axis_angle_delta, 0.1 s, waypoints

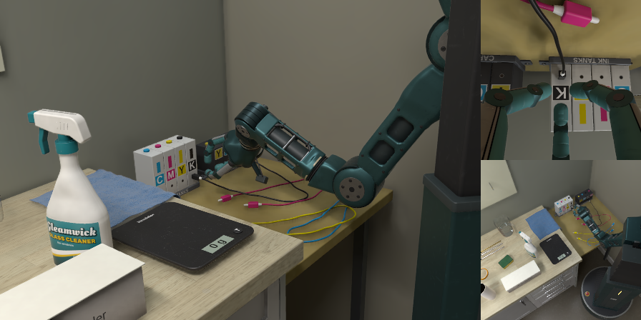R 474 429 81, 53 62 -57, -47 78 41, 23, tips 0 -22 152, 18 11 152, -14 8 150. Base. Camera -862 482 607, 93 -9 -36, -11 -99 -3

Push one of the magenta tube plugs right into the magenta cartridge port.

position: -5.5 -7.6 0.8; rotation: -0.16 0.09 0.98 22.3; gripper: 2.7; thumb: 0.0 0.0 0.0; index: 0.1 0.0 0.1; middle: -0.4 0.2 0.2
base: 0.0 0.0 -0.1
